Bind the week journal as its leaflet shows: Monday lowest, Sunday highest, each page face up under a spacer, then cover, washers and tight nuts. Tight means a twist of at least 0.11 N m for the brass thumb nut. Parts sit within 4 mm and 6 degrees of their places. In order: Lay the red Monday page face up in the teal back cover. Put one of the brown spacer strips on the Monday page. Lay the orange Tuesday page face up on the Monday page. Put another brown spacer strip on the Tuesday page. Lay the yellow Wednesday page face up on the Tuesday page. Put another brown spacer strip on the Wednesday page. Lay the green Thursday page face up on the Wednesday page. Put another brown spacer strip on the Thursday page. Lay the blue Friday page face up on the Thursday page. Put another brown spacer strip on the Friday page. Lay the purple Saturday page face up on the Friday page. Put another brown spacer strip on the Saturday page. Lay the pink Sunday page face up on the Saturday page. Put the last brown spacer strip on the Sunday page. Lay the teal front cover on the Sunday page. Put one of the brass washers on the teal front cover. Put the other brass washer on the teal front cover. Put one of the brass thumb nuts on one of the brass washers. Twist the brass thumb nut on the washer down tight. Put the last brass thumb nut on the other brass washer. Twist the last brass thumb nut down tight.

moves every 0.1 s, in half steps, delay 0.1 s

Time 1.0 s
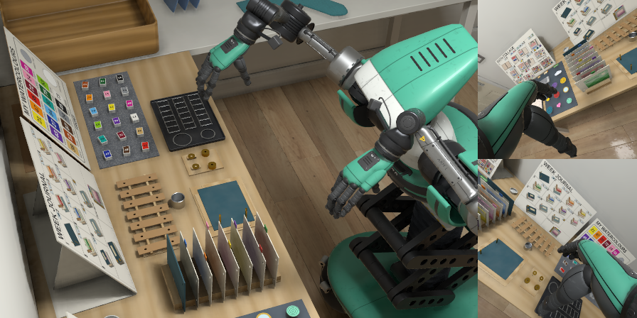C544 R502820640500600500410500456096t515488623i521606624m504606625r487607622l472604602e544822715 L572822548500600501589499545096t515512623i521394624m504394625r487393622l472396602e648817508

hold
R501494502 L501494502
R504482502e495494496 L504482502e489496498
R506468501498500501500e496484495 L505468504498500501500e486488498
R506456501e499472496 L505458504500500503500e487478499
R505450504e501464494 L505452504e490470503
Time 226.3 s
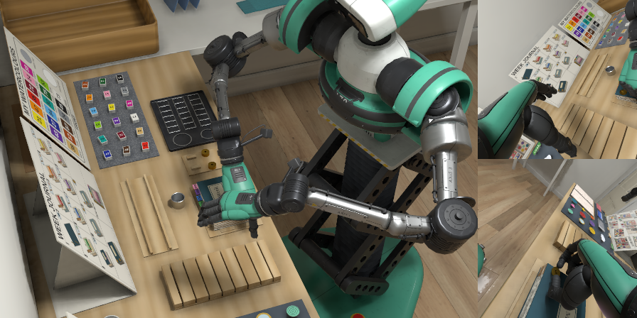C544 R513881591500600495532495405006t518532606i518561608m506545564r490541558l478541553e500841698 L505840544480598508593522471096t515512623i521394624m504394625r487393622l472396602e618816522

hold
R500504500
R500508500
hold
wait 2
Rt500501500i501497499
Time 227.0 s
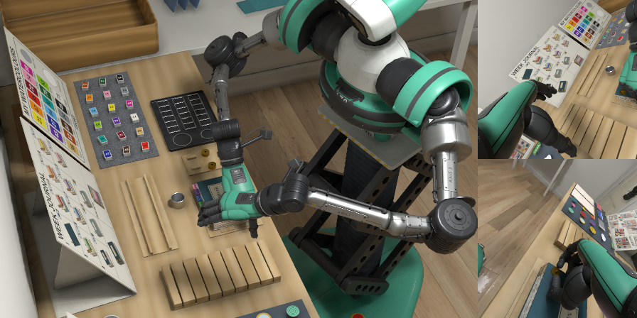C544 R513882591500600495532495405006t518532606i518561608m506545564r490541558l478541553e500841699 L505840544480598508593522471096t515512623i521394624m504394625r487393622l472396602e618816522

R500498500t500499500i500499500
R500496500i500501500
R500494500t500498500i499502500
R500484500t500497500i500503500
R500470500t500495501i499506500m500499504r500500502l500500502
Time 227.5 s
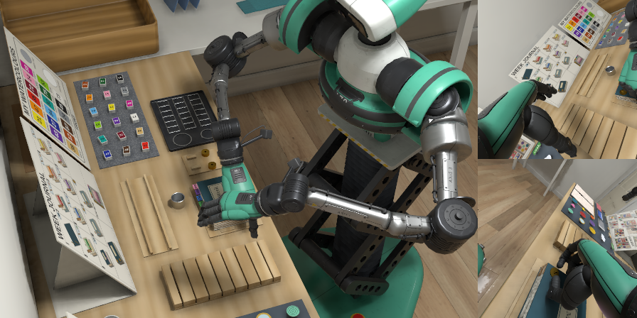C544 R513881591500600495532495405008t518530606i518562608m506545564r490541558l478541553e500841698 L505840544480598508593522471096t515512623i521394624m504394625r487393622l472396602e618816522

R500466500t500497500m500499507r500500504
R500472500m500499507r500499503l501497503
R501482502m500500506r500500502l501498503
Rr500500502l500499504
Rr500500502
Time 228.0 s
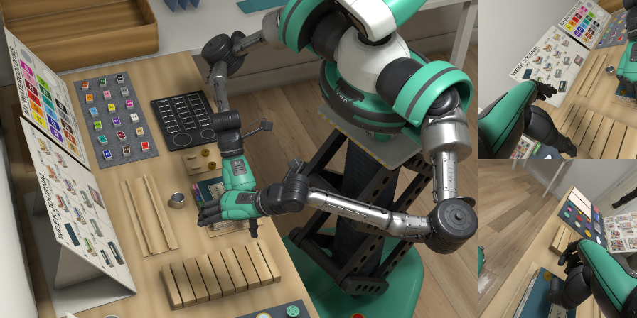C544 R513875591500600495532495405014t518527607i517568608m506544573r490541562l479539556e498839698 L505840544480598508593522471096t515512623i521394624m504394625r487393622l472396602e618816522

Rm500500501r500500502l500500502
Rr500500502l501500501
Rt500497504i500504505m500500504
Rt500488514i500515515m499502521r500499501
Rt500475517i504529516m498522542r500499501
Rt499468512i506531509m500555545
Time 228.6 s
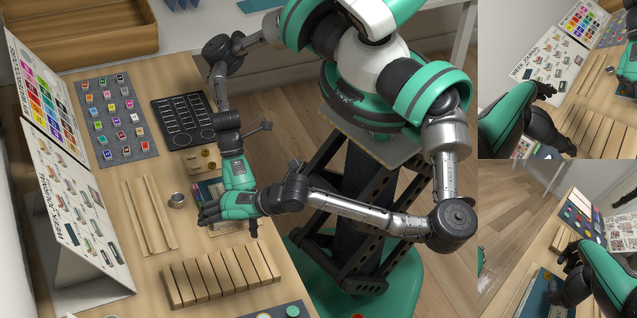C544 R513875591500600495532495405026t518519616i517578619m506543587r490541565l479539559e498839698 L505840544480598508593522471096t515512623i521394624m504394625r487393622l472396602e618816522

Rt500474504i505519502m501554529r500500501
Rt498486499i504507500m502537510
Rt498494499i502503500m501518500
R500500500i501503499
hold
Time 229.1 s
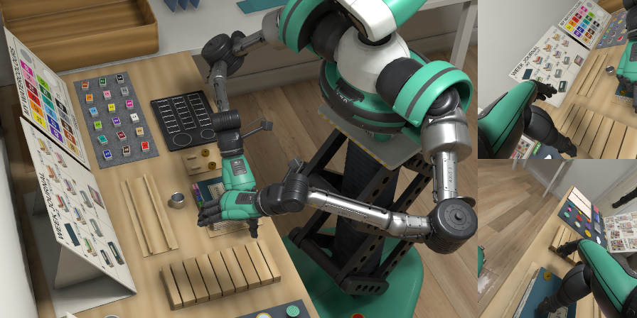C544 R513875591500600495532495405096t516489623i523604625m506601626r490540566l479539559e498839698 L505840544480598508593522471096t515512623i521394624m504394625r487393622l472396602e618816522

hold
R495494511t500502501i500498500m500497500
R488488524500498500500t500508501i500493500m500491500
R481488538500492500500t500511501i501491500m500488500
R478492551503484500500t500514501m500488500
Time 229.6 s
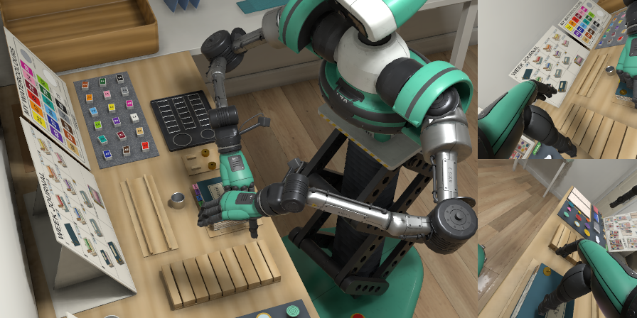C544 R511873594500600495533495406092t515491624i523597627m506600625r490540566l479539559e498838700 L505840544479598509593522471096t515512623i521394624m504394625r487393622l472396602e618816522

R473494559503474500500i500492499m500488500
R471498563503468500500t500505499i500490499m500488500
R470502564503466500500t500503498i500490500m500488500
R471502566503466500500t500507499i500488500m500488500
R469500567504466502500t500511500i500488500m500488500
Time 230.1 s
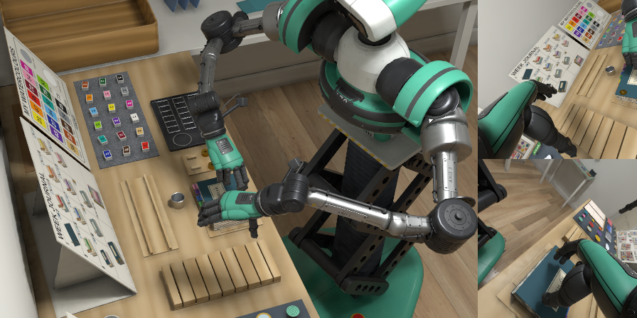C544 R504872611500600497557498418061t515505624i524582625m506581625r490540566l479539559e497829712 L505840544479598509593522471096t515512623i521394624m504394625r487393622l472396602e618816522

R470502564504466502500t500511500i500488500m500489500
R471504563503468500500t500511500i500495500m500495500
R470508561503472500500t500510500i500496500m500497500
R474512556501480502500t499500500
R478518548501488502500t500503499i500495499m500496499r500500498l500500499
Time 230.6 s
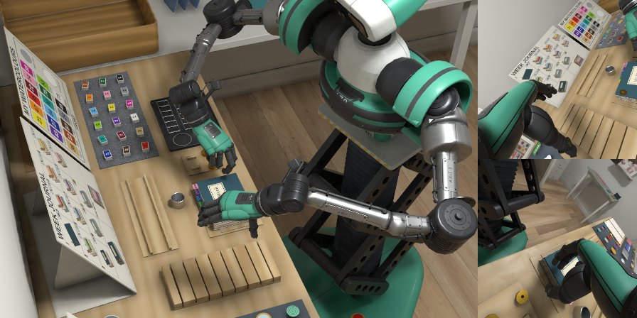C544 R496874628499600499578500437033t515521624i524570625m506569625r490540566l479539559e499822719 L505840544479598509593522471096t515512623i521394624m504394625r487393622l472396602e618816522

R480522541503494500500t500503500i500499500m500499500r499500500l500500501
R483522537t500504500i500499500l500500501
R487518529t500507499i500498499m500498499r500500499l500500499
R491516521t500502500i500501500m500501500r500500501l501500500
R495508514l501500500
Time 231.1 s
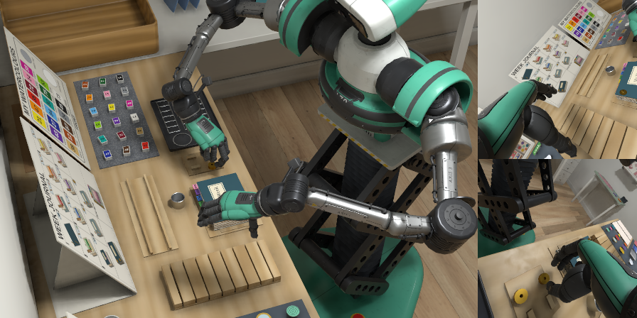C544 R491879638498600499580501440026t515526624i524566625m506567624r490540565l479539559e501818725 L505840544480598508593522471096t515512623i521394624m504394625r487393622l472396602e618816522

Rr500500501l500500501
hold
hold
hold
R502516499
R500530497
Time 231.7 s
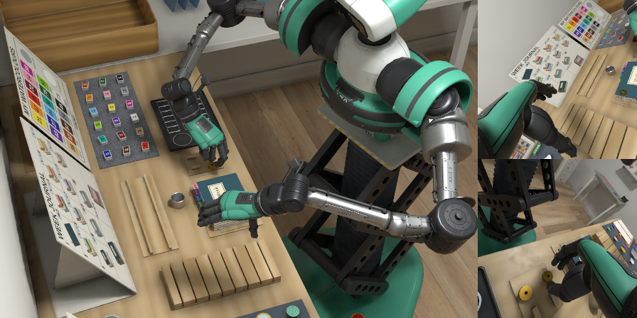C544 R491880639498600500580501440028t515525624i524568625m506568625r490540566l478539560e501817726 L505840544480598508593522471096t515512623i521394624m504394625r487393622l472396602e618816522

R500530500
R498520501
R500510500
hold
hold
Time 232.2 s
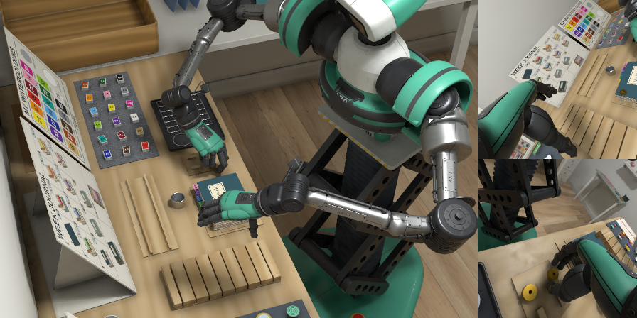C544 R491886638498600500580501440028t515525624i524568625m506569625r490540566l479539560e501820725 L505840544479598508593522471096t515512623i521394624m504394625r487393622l472396602e618816522

Rt500503500i500498500m500498500
Rt500505500i500496500m500496500
Ri500496500m500496500
Rt500505500i500501500m500496500
R501502502t500504500i500501500m500496500
Rt500500499i500499500m500501500
Rt500504498i500496499m500499499r500500499l500500499
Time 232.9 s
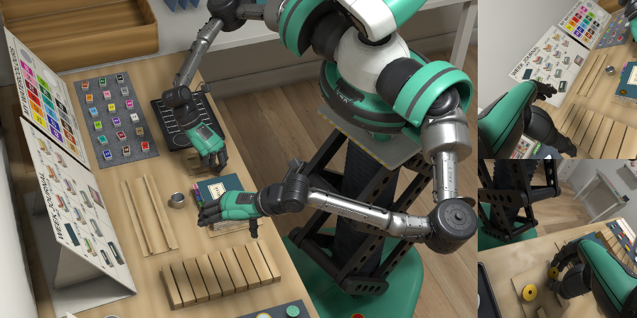C544 R491886638498600500580501440020t515530624i524567625m506563625r490540566l479539560e501820725 L505840544480598508593522471096t515512623i521394624m504394625r487393622l472396602e618816522

Rt501508498i499493499m500497499r500500497l501500497
R500500500t501507499i499494499
Rt501506499i499494499m500497499r500500497
Rt500507498i499493498m500496498r500500497l501501497
Rt500505499i500494499m500497499
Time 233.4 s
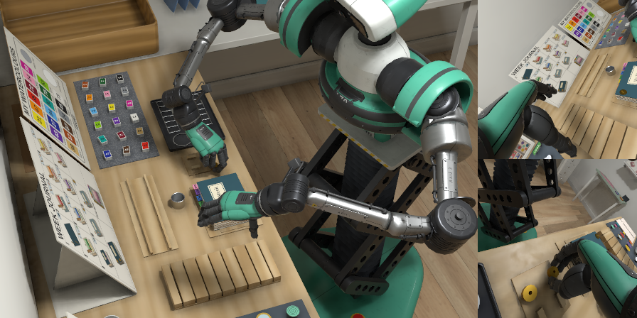C544 R491886638498600500580501440016t515533624i524566626m506563625r490540563l479539557e501820725 L505840544479598509593522471096t515512623i521394624m504394625r487393622l472396602e618816522

R500498500t500506498r500500497
R499482498t500507498i499493498m500497499r500501497l500500498
R500462493l500500498
R504446472500496500500t501506498r500501497l500500498
R507440448500492500500t501505499i499496499m500498500l500501498e479518461
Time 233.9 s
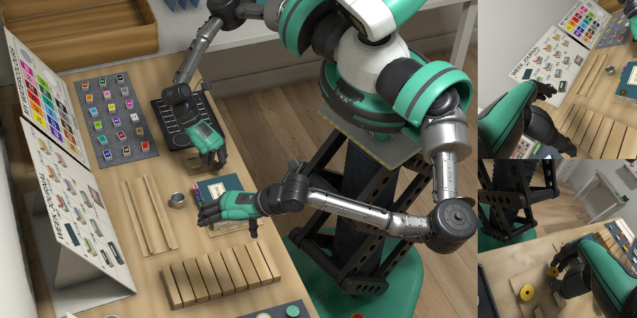C544 R491882638498600500580501440015t515533624i524565625m506562625r490541559l479540553e501819725 L505840544480598508593522471096t515512623i521394624m504394625r487393622l472396602e618816522

R509454427500480500500r500501499l500501499
R510474419500468500500r499502500
R512490417499464498500
R510494419500462500500
R510496421500462500500t501507498i500495499m500497499r500500499
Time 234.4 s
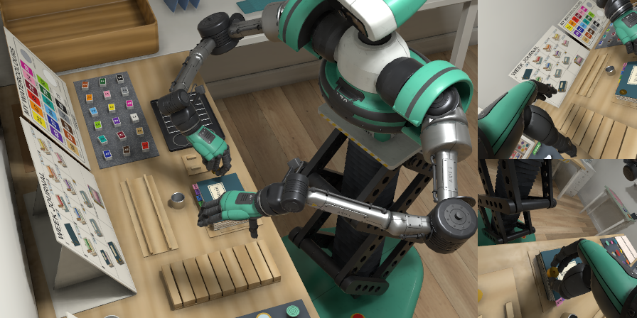C544 R493872619499600499591501458016t515533624i524565625m506562625r490542557l478541552e494829705 L505840544480598508593522471096t515512623i521394624m504394625r487393622l472396602e618815522

R513494422500464500500t502508498r500500499
R513496422500464500500t502509498i499494499l500501499
R511496423498464501500m500496499r500501499
R509500427498468501500
R509504434500474503500
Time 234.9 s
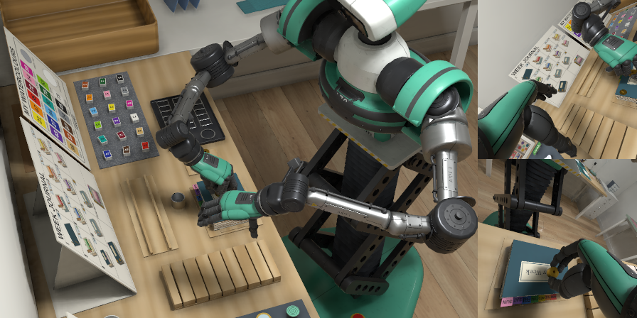C544 R496872598500600499600500492015t515533624i524565626m506562625r490543557l478542551e492833676 L505840544480598508593522471096t515512623i521394624m504394625r487393622l472396602e618815522

R507510448501484502500
R506514464
R503510483
R502504496
hold
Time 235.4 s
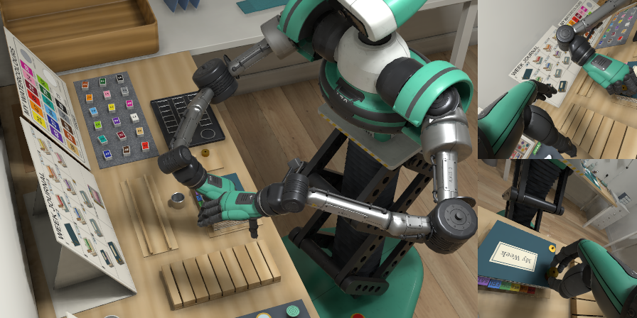C544 R497874586499600500600501504015t516533624i524565626m506561625r490543556l478542551e494832660 L505840543480598508593522471096t515512623i521394624m504394625r487393622l472396602e618815522

R500498500498500501500
R500500500
R498504497
R495508496502500499500t500510497
R496508498
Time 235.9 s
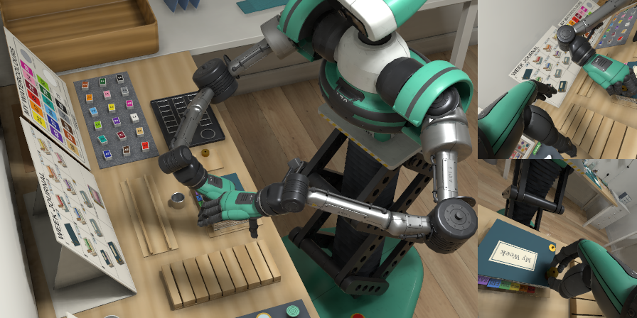C544 R497875586499600499600501504015t516533624i524565626m506561625r490543556l478542551e494832660 L505840544480598508593522471096t515512623i521394624m504394625r487393622l472396602e618815522

R499508498
hold
hold
hold
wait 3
R501500502498540501500t502511497i499493498m500496498
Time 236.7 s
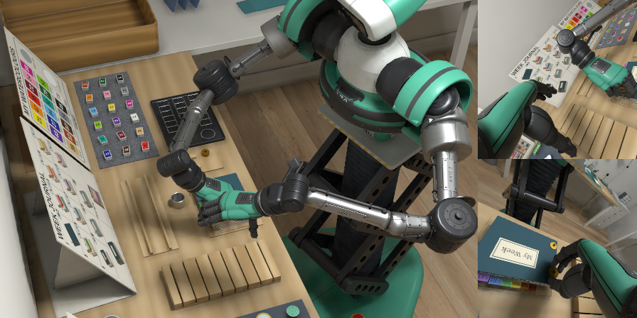C544 R496876585499600500600501504015t515533624i524565626m506561625r490543556l478542551e494832659 L505840544480598508593522471096t515512623i521394624m504394625r487393622l472396602e618815522

R500500503498582501500t502513496i499492498e491524580
R498500504498600501500t502511497i499493498m500498499
R498500504497602500500t502512496m500497499
R500500503497602500500t502513496i498492498m499496498
R500500503500600500500
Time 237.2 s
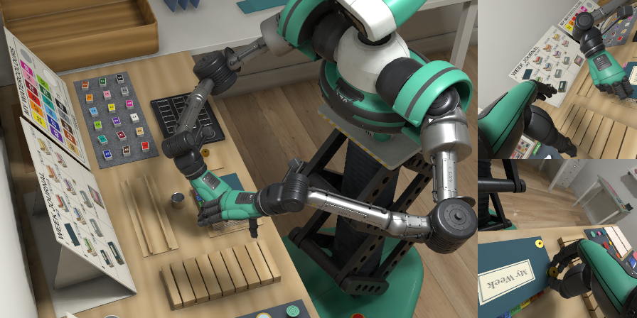C544 R496876586498600500586502449014t515533624i525564626m506561625r490543556l478542551e494837677 L505840544480598509593522471096t515512623i521394624m504394625r487393622l472396602e618816522

R500500503500600500500
R500502503498602501500
R502500503497602500500t503514495
R502500503499602498500i498491497
R503500500500602500500
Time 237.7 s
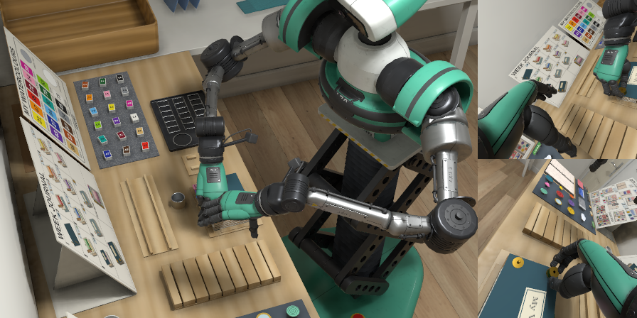C544 R497876587498600500500500400013t514534624i524564626m505561624r490543556l478542551e498841694 L505839544479597509593522471096t515512623i521394624m504394625r487393622l472396602e618816522

R503500500501602502500
R503500500501602502500t503515495i498490497m501495498
R503500500500596500500
R503500500502562499500
R503500500503524500500t503516495
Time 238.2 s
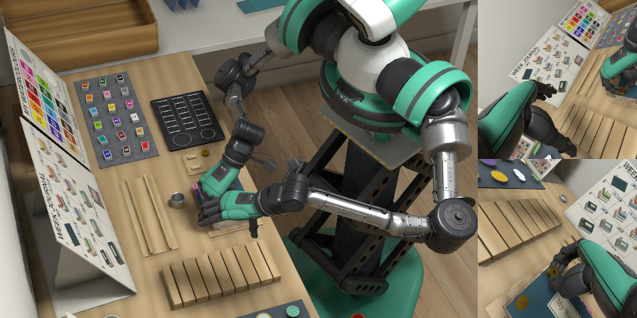C544 R497876587499600499421498439013t515534624i524564626m506561625r490543556l478542551e508852684 L505840544480598508593522471096t515512623i521394624m504394625r487393622l472396602e618816522

hold
Rt503513496i498491498m500496499
Rt502510497i498492498m500497499
hold
R499500498502498499500t501505499i499496499m500498500
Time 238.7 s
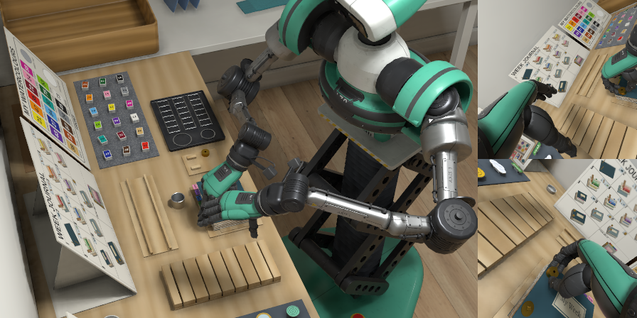C544 R497876587498600500415499448014t515534624i524565626m506561625r490543556l478542551e509854681 L505840544480598508593522471096t515512623i521394624m504394625r487393622l472396602e617816522

R499502496502494499500t500501500i500499500m500499500
R498502494500468500500t500499500i500501500m500501500
R499502496500424500500i500502500m500502500
R500502497500394500500t501499500i500503500m500503500e455450567
R500500500500384500500t501499500i500504500m500503500
